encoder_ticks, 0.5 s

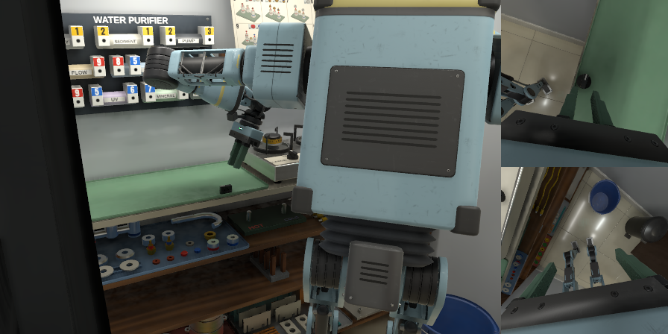R joints 111 30 -72 133 -79 103 -76, 310 -97 1053, 0 0 -100, 0 -100 0, 110. L joints 92 91 -98 141 -108 97 11, 203 427 876, -31 28 -91, 66 75 0, 26. Torso joints 446. Base. Camera -962 34 1287, 91 27 -33, 28 -96 1
3310,2389,1225,3561,1149,3221,1186,110,3094,3079,929,3649,824,3147,2178,26,446,0,0,2048

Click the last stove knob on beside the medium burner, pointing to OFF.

3310,2388,1225,3562,1149,3222,1186,110,3031,3103,884,3643,721,3077,2135,26,446,0,0,2048
